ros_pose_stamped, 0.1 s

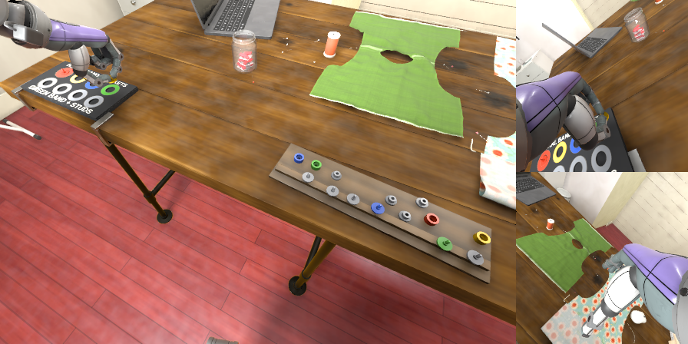R 500 -351 311, 0 0 -100, 100 0 0, 96, tips 15 -12 123, 21 106 124, 4 106 125, -13 107 122. L 564 411 52, 6 -2 -100, -97 22 -7, 0, tips 18 -37 106, 19 -54 108, 7 -44 70, -10 -41 62. Base. Head 11 55. Camera 182 14 354, 56 11 -82, 20 -98 0
right_pose: {position: {x: 0.5001, y: -0.3514, z: 0.3107}, orientation: {x: -0.707, y: -0.707, z: -0.001, w: 0.000}}
right_gripper: {position: 0.0960}
right_thumb: {thumb_x: 0.0150, thumb_y: -0.0120, thumb_z: 0.1231}
right_index: {index_x: 0.0211, index_y: 0.1057, index_z: 0.1242}
right_middle: {middle_x: 0.0040, middle_y: 0.1063, middle_z: 0.1253}
right_ring: {ring_x: -0.0125, ring_y: 0.1067, ring_z: 0.1216}
left_pose: {position: {x: 0.5642, y: 0.4112, z: 0.0517}, orientation: {x: -0.622, y: 0.782, z: -0.028, w: 0.018}}
left_gripper: {position: 0.0000}
left_thumb: {thumb_x: 0.0178, thumb_y: -0.0365, thumb_z: 0.1057}
left_index: {index_x: 0.0188, index_y: -0.0537, index_z: 0.1080}
left_middle: {middle_x: 0.0067, middle_y: -0.0436, middle_z: 0.0703}
left_ring: {ring_x: -0.0099, ring_y: -0.0411, ring_z: 0.0621}
base: {forward: 0.0000, left: 0.0000, turn_left: 0.000}
head: {pan: 0.199, tilt: 0.960}

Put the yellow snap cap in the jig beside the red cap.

right_pose: {position: {x: 0.5002, y: -0.3514, z: 0.3106}, orientation: {x: -0.707, y: -0.707, z: 0.000, w: 0.000}}
left_pose: {position: {x: 0.5807, y: 0.4616, z: 0.0507}, orientation: {x: -0.642, y: 0.766, z: -0.026, w: 0.025}}
left_thumb: {thumb_x: 0.0179, thumb_y: -0.0377, thumb_z: 0.1052}
left_index: {index_x: 0.0197, index_y: -0.0523, index_z: 0.1068}
left_middle: {middle_x: 0.0067, middle_y: -0.0430, middle_z: 0.0710}
left_ring: {ring_x: -0.0099, ring_y: -0.0412, ring_z: 0.0621}
base: {forward: -0.0001, left: -0.0002, turn_left: 0.000}
